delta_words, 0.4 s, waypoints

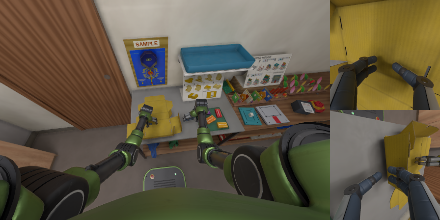R 180 859 451, -59 80 -8, -80 -60 -11, 12, tips 0 -15 145, 12 14 147, -12 14 147. L -110 919 446, 39 92 7, -91 39 -11, 33, tips 0 24 144, 12 -25 147, -12 -25 147. Base. Head -6 57. Camera 1725, 0 84 54, 100 0 0

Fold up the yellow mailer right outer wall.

R left 33 down 59 near 7 tipnear 1 tipleft 11 close 12t500508500i500492500m500491500 L left 2 down 18 near 6 tipnear 1 tipright 1 open 34t500534503i500500500m500500500 B500500500 E501500
